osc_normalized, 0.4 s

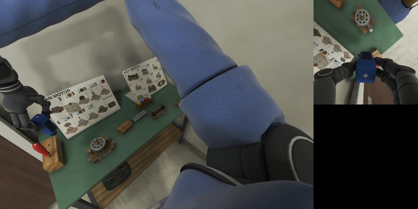R 723 134 317, 5 5 -100, -74 67 0, 35, tips 0 -29 176, 15 29 178, -15 29 177. Base. Camera 123 -54 756, 57 -45 -69, -62 -79 0

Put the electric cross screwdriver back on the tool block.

[0.134, 0.132, -0.011, 0.004, -0.007, -0.444, 0.73, 0.000, 0.000, 0.000, 0.000, 0.000, 0.000, 0.000, 0.000, 0.000, 0.000, 0.000, 0.000]
